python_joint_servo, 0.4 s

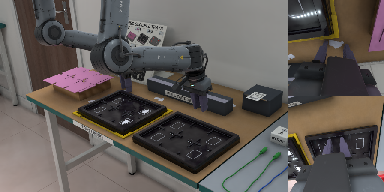R joints -32 11 16 111 -43 -62 35, 265 -340 99, 21 0 -98, 0 -100 0, 24. L joints -12 -10 -9 84 29 -68 140, 337 150 18, 5 -2 -100, 33 94 0, 48. Torso joints 652. Base. Camera -727 -1087 732, 62 66 -42, 70 -71 -7
right.servo_j([-0.559, 0.193, 0.274, 1.929, -0.745, -1.084, 0.617])
right.gripper.move(0.024)
left.servo_j([-0.208, -0.172, -0.159, 1.459, 0.507, -1.183, 2.440])
left.gripper.move(0.048)
torso.move(0.652)
base.move(0.000, 0.000, 0.000)

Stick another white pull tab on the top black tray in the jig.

right.servo_j([-0.559, 0.193, 0.274, 1.930, -0.746, -1.084, 0.617])
left.servo_j([-0.204, -0.165, -0.160, 1.438, 0.480, -1.169, 2.469])
left.gripper.move(0.045)
